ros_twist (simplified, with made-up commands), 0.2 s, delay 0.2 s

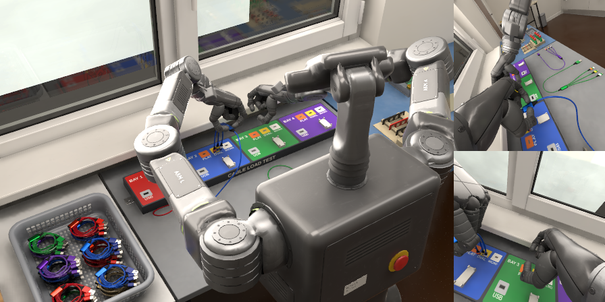R 609 -217 108, 14 40 -91, 99 -1 15, 13, tips 17 27 106, 17 67 107, 7 43 74, -10 41 66, -22 39 60. L 548 -96 150, -21 0 -98, 1 100 0, 2, tips 17 -34 107, 18 -58 108, 6 -45 63, -10 -43 56, -22 -42 51. Base. Camera -482 551 1160, 64 -39 -67, -52 -85 0

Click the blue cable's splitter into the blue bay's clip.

right_twist: {linear: {x: 0.000, y: 0.000, z: 0.000}, angular: {x: 0.00, y: 0.00, z: 0.00}}
right_gripper: {position: 0.013}
right_thumb: {thumb_x: 0.000, thumb_y: 0.000, thumb_z: 0.000}
right_index: {index_x: 0.000, index_y: 0.000, index_z: 0.000}
right_middle: {middle_x: 0.000, middle_y: 0.000, middle_z: 0.000}
right_ring: {ring_x: 0.000, ring_y: 0.000, ring_z: 0.000}
right_little: {little_x: 0.000, little_y: 0.000, little_z: 0.000}
left_twist: {linear: {x: 0.004, y: 0.000, z: 0.004}, angular: {x: 0.00, y: 0.00, z: 0.00}}
left_gripper: {position: 0.001}
left_thumb: {thumb_x: 0.000, thumb_y: 0.000, thumb_z: 0.000}
left_index: {index_x: 0.000, index_y: 0.000, index_z: 0.000}
left_middle: {middle_x: 0.000, middle_y: 0.000, middle_z: 0.000}
left_ring: {ring_x: 0.000, ring_y: 0.000, ring_z: 0.000}
left_little: {little_x: 0.000, little_y: 0.000, little_z: 0.000}
cmd_vel: {linear: {x: 0.000, y: 0.000}, angular: {z: 0.00}}
